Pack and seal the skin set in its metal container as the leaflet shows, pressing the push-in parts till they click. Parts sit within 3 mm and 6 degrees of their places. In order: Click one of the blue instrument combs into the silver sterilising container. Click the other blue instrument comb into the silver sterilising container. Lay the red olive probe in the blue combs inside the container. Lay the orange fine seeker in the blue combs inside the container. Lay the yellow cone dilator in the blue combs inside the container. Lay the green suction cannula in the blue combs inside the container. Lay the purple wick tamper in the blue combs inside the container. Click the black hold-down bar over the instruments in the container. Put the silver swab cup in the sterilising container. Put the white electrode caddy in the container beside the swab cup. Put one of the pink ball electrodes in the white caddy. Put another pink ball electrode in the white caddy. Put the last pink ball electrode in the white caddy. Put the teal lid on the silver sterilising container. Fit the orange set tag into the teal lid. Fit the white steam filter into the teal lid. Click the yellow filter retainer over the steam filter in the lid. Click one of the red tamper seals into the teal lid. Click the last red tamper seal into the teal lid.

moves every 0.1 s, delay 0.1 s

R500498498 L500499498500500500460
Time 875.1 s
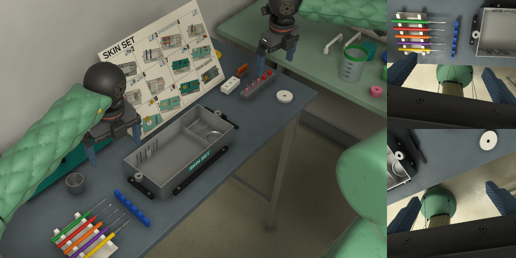C546 R559719529500600500579500561110e684680515 L453717440500600500579500561110e399680328

L501505498500500500460
L503514498500500500460
L506527497500499500460
L508538497501497500460
L509547496501495500469e499520502
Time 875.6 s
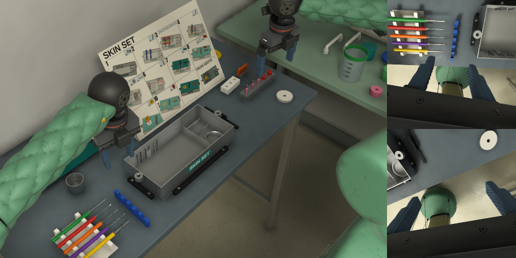C546 R559719529500600500579500561110e684680515 L455726440500600500579500562045e398683328

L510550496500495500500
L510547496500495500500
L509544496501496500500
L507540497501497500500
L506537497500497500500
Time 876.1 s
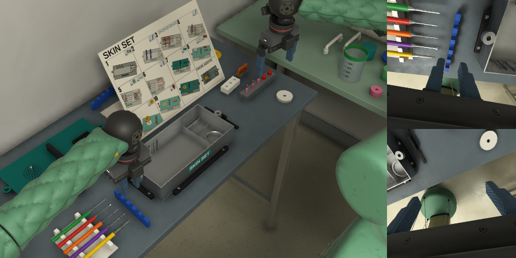C546 R559719529500600500579500561110e684680515 L460752438500600500573500568025e398694328

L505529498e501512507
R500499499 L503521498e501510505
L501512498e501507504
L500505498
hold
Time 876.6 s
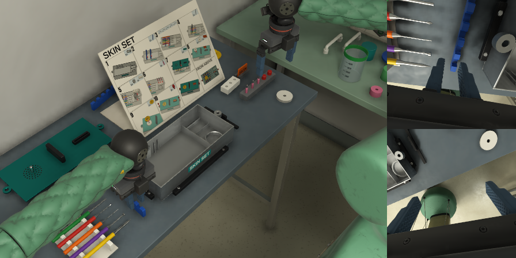C546 R559719529500600500579500561110e684680515 L462765438500600500572500570025e399700329

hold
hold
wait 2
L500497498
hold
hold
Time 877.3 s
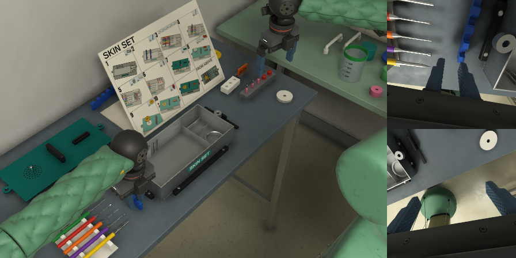C546 R559719529500600500579500561110e684680515 L462764438500600500572500570025e398700329

L499498499
L496491505501501499500
L493485513503502497494
L487488525504505495500
L483496532505507494500
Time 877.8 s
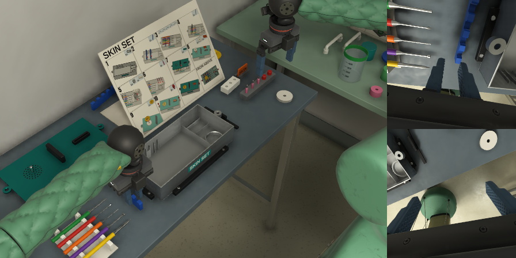C546 R559719529500600500579500561110e684680515 L460761441502600502573498569025e398699329

L487507524504504496500
L495514511503502498500
L499510502
L500502499
hold
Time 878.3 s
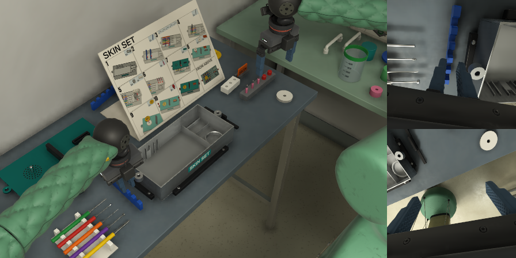C546 R559719529500600500579500561110e684680515 L455764451508599507577489563019e399703332

hold
L499501499500498500500
L497504500500496500500
L497505500500494500500
L497506499500494500500
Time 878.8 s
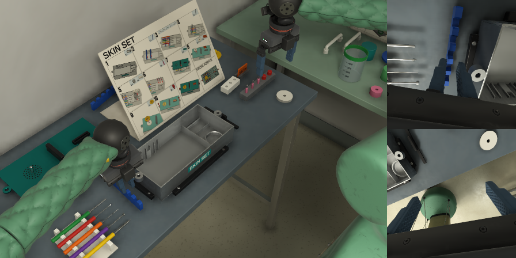C546 R559719529500600500579500561110e684680515 L455765451508599507575489565019e399703332

L499511499500496500500
L500515500e501505506
L501512500e501505506
L500506500
hold
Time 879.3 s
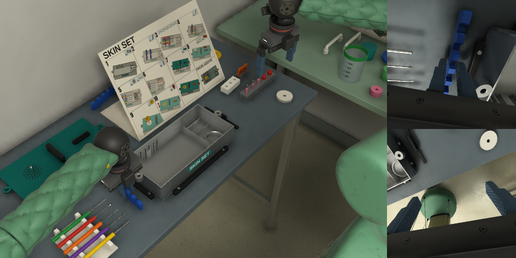C546 R559719529500600500579500561110e684680515 L454772452508599507571489570019e399705332

hold
L501499498500500500482
hold
L500499499
hold
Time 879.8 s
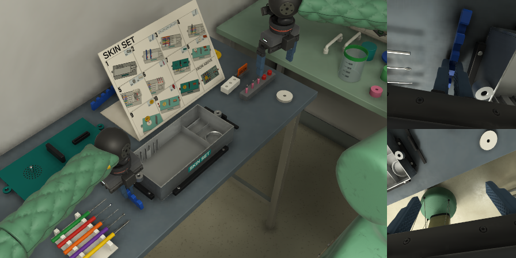C546 R559719529500600500579500561110e684680515 L455773452508599507571490570010e399706333

hold
hold
L499489498
L499478497
L500468498
L502463500
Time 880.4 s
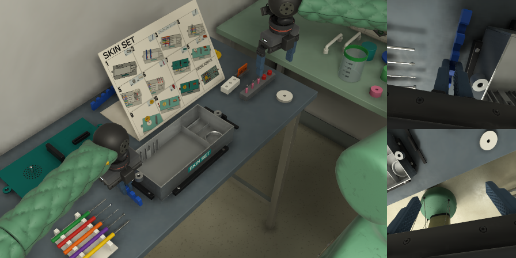C546 R559719529500600500579500561110e684680515 L454767452508599507571489570009e399704332

L507459505499499501500
L513459511498499502500e502481525
L522465520498498502500e506482539
L530471528498498502500e510486551
L536483532497498503500e514491559
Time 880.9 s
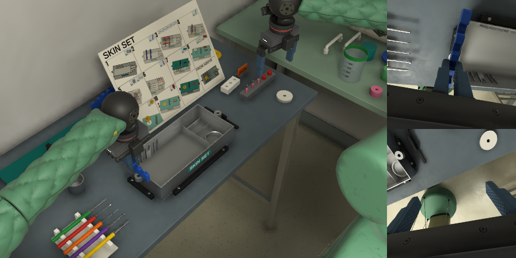C546 R559719529500600500579500561110e684680515 L462747459505600505569493572009e400695341

L540494534497497503500e517498561
L539500535498497502500e520501559
L534507530499498502500e520503551
L529512525
L523516519500499501500
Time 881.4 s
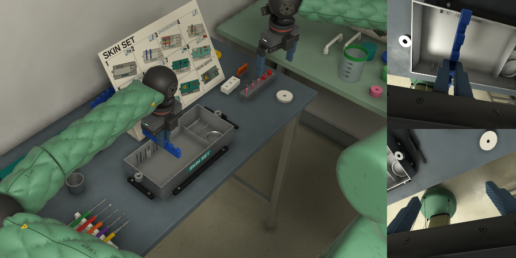C546 R559719529500600500579500561110e684680515 L481747477500600500566500575009e408692370

L513518510
L505517504
L500509499
L500502498
hold
